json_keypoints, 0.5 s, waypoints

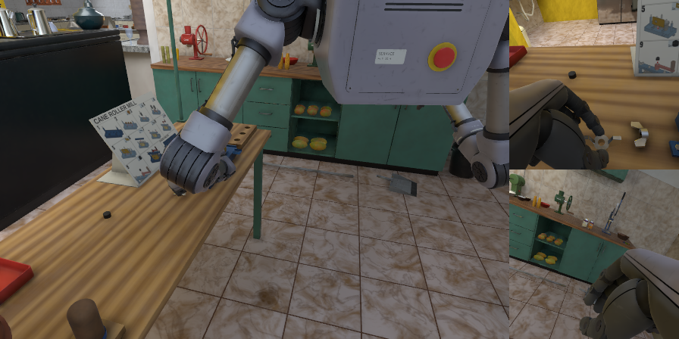R 458 -328 321, 38 15 -92, 87 -41 29, 14, tips 15 32 124, 22 61 125, 5 61 125, -11 40 66, -27 38 60. L 245 511 82, 45 2 -89, 21 -97 9, 7, tips 14 -30 124, 22 -59 125, 5 -45 64, -12 -42 57, -28 -39 52. Base. Camera -647 264 645, 88 0 -48, 1 -100 1
{"right": {"points": [412.9, -345.7, 430.6, 443.4, -321.3, 315.9, 472.5, -335.1, 325.7], "thumb": [15.1, 32.3, 124.0], "index": [21.7, 61.3, 124.9], "middle": [5.0, 60.6, 125.4], "ring": [-11.3, 40.3, 65.9], "little": [-27.1, 37.8, 59.5]}, "left": {"points": [190.6, 508.7, 189.2, 247.5, 498.3, 83.2, 241.8, 524.3, 81.0], "thumb": [14.3, -30.2, 123.9], "index": [21.5, -59.4, 125.3], "middle": [5.0, -44.5, 64.0], "ring": [-11.7, -42.1, 56.5], "little": [-27.6, -39.3, 51.7]}, "base": [0.0, 0.0, 0.000]}

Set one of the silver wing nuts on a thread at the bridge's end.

{"right": {"points": [412.8, -345.4, 430.5, 443.2, -321.1, 315.8, 472.3, -334.9, 325.5], "thumb": [15.1, 32.4, 124.0], "index": [22.1, 61.3, 124.9], "ring": [-11.4, 40.3, 66.0], "little": [-27.4, 37.7, 58.9]}, "left": {"points": [294.7, 524.8, 279.7, 348.0, 506.5, 173.3, 347.7, 526.5, 171.6], "thumb": [16.1, -37.4, 122.0], "index": [20.5, -52.1, 122.7], "middle": [5.0, -44.6, 64.0], "ring": [-11.6, -42.1, 56.4], "little": [-27.1, -38.7, 52.3]}, "base": [-0.2, 0.1, 0.000]}
